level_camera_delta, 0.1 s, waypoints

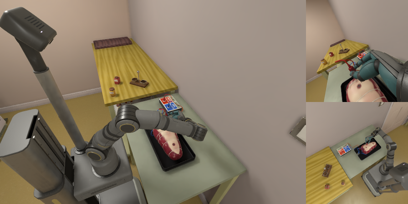R 72 583 603, -83 40 38, 41 0 91, 2, tips 13 28 104, 13 48 105, 6 38 52. Base. Camera 772, -1 63 78, 100 2 0

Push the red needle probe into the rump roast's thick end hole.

R487509507504492508498t501509497i502491497m500500500 B499500500
